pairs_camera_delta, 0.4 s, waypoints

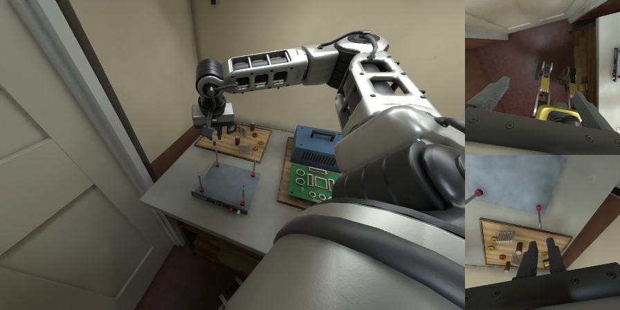R -59 -64 520, -5 48 88, -99 11 -12, 17. L -306 86 30, 0 75 67, 74 -45 50, 110. Base. Head -42 42. Camera 450, 0 -75 -67

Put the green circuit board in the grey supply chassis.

R: position x=+0 y=+0 z=+0 | base forward=-43 left=+1 turn_left=-2.6
